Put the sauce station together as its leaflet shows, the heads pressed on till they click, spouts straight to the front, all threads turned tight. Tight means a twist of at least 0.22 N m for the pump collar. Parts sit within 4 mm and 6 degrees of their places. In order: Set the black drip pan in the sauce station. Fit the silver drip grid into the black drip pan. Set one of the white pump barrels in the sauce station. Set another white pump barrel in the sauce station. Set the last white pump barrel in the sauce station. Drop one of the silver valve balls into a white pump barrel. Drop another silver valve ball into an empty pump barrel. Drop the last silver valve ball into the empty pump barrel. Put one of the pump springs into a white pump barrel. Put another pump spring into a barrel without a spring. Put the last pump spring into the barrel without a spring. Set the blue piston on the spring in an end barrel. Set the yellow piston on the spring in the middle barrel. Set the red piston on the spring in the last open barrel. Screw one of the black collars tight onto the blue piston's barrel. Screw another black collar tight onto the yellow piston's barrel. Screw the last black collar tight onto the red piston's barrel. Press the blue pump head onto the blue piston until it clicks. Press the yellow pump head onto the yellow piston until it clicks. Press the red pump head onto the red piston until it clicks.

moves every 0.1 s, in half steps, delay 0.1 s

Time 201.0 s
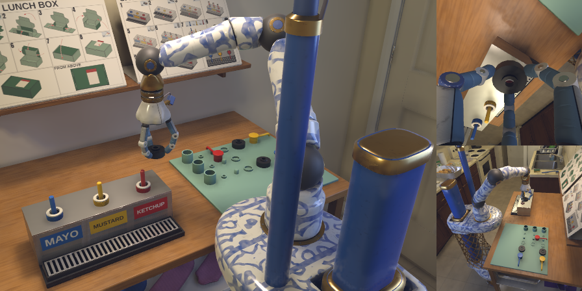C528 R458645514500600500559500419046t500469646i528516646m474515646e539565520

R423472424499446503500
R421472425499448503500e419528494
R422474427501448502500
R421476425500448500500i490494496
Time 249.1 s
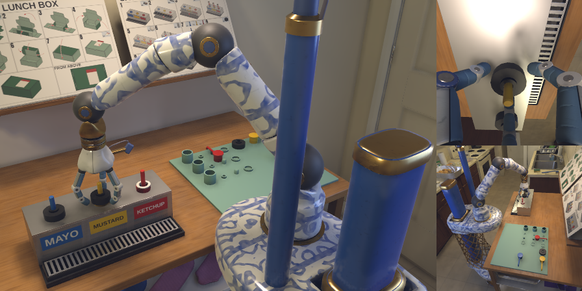C528 R427664485500600500518500402061t500461646i533519647m467519646e499563483

R500500500500386500500
R500500500498388501500
R500500500498388501500
R501500502501394502500e503506522
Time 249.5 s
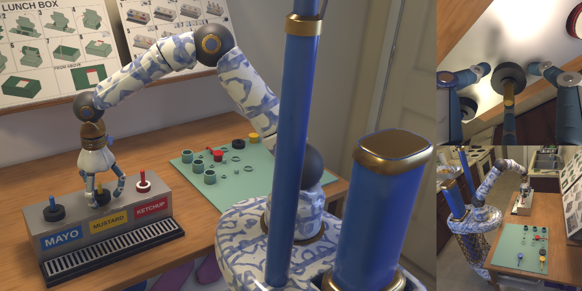C528 R427664485500600500584500446061t500461646i533519647m467519646e500565489

R500500500501432502500
R500498500500474500500
hold
R500500500
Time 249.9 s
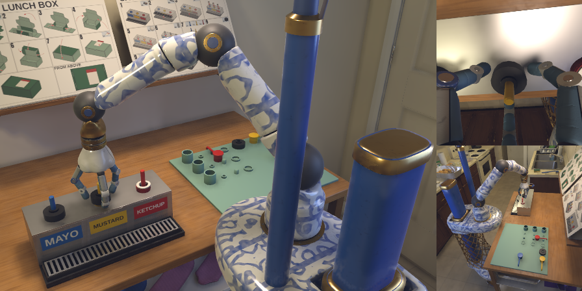C528 R427664485500600500600500495061t500461646i533519647m467519646e500566493

Rt500502500i498499500m502499500
Rt500504500i496497500m504498500
Ri496497500
Rt500504500i496497500m504498500
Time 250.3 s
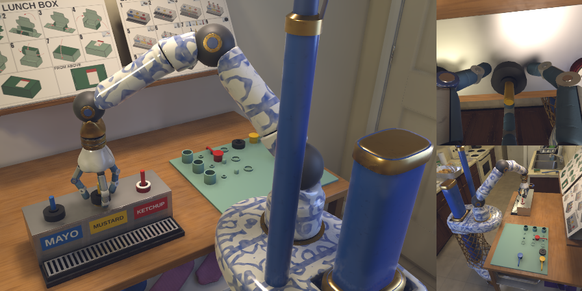C528 R427664485500600500600500494057t500463646i532518647m468519646e500566493

Rt500504500i496498500m504498500
Rt500504500i496498500m504498500
Rt500499500i499500500m504498500
Rm504497500
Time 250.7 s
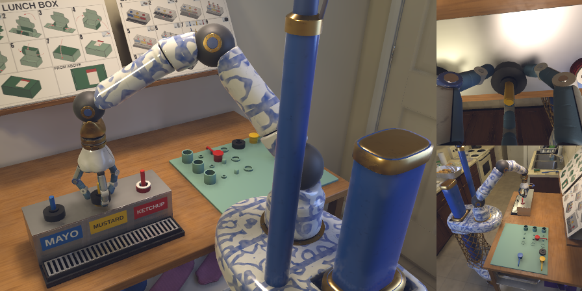C528 R427664485500600500600500494048t500467646i528516647m473516646e500566493

Rt500503499i495497498m503498499
Rt500507498i491495497m507496497
R500500500500506500500t500510498i487493496m510494496
R500500500500546500500m510494496
R500500500500588500500
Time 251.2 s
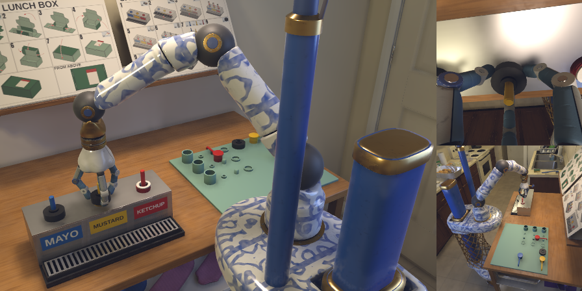C528 R427664485500600500599500489045t500468646i527515646m474515646e500566493

R500500500500608500500m510494496
R501500502500614500500
R501500502499614498500
R501500502499614498500
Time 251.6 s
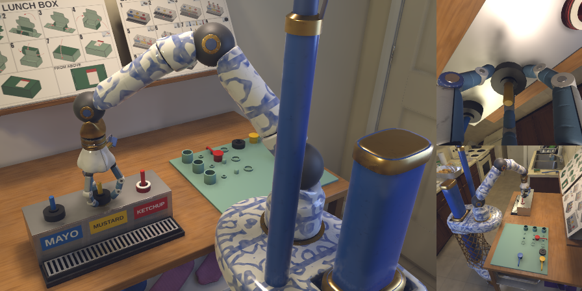C528 R427664485499600500563501422045t500468646i526515646m474515646e500564487

R501500502500614500500
R503500501500612500500
R503500501499612498500
R503500501499612498500
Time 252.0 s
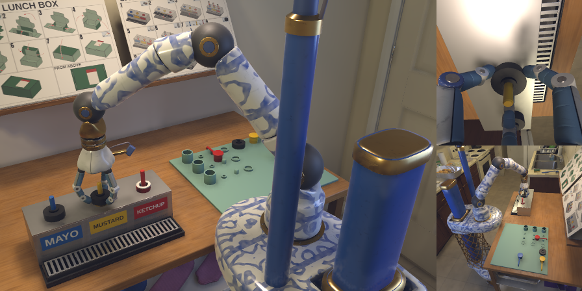C528 R427664485499600500485500401045t500469646i526516646m473515646e499563482

R503500501499614498500
R503502501500616500500e495498467
R503502501500614500500
R503502501499612498500
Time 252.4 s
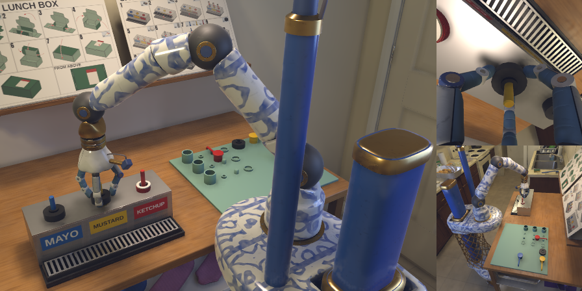C528 R427664485500600500417500444045t500469646i526516647m474516646e498562476

R503502501499614498500
R503502501499614498500
R503502501500614500500
R503502501502614499500
